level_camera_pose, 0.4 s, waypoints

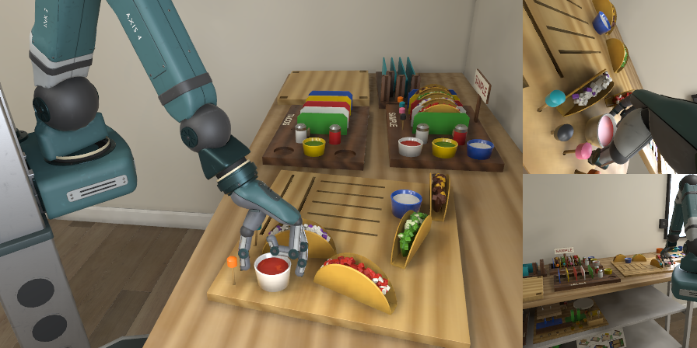R -8 446 540, -12 94 -32, 99 7 -15, 48, tips 15 3 124, 15 89 126, 7 43 74. Base. Camera 495, -3 46 89, 100 6 0
R498612385488594468599507485048t500500500i500500500m500500500 B500500500

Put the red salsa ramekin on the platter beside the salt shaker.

R498612385488594468599507485040t500506500i500496500
